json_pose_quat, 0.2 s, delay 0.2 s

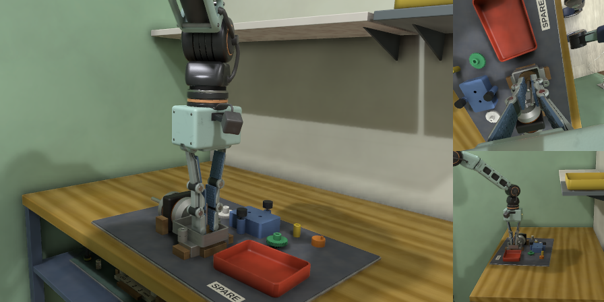R 499 149 57, 0 -1 -100, -100 1 0, 13. Base. Camera 95 -313 288, 68 71 -19, 72 -69 3
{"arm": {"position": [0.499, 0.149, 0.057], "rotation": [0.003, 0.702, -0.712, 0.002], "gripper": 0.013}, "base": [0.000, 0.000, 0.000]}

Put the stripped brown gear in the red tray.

{"arm": {"position": [0.499, 0.149, 0.061], "gripper": 0.009}}
